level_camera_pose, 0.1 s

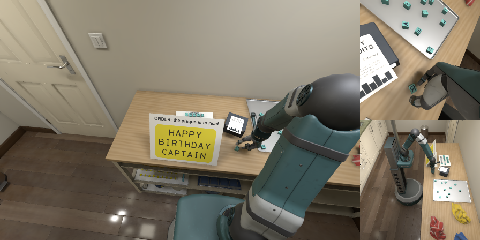R 334 696 393, -57 80 16, 79 59 -15, 20, tips 15 23 124, 15 72 125, 7 43 74. Base. Camera 747, 0 77 64, 100 0 0
R584674348443580516579559485020t500500500i500500500m500500500 B500500500

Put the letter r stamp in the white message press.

R583674349449586507584548525020i500501500
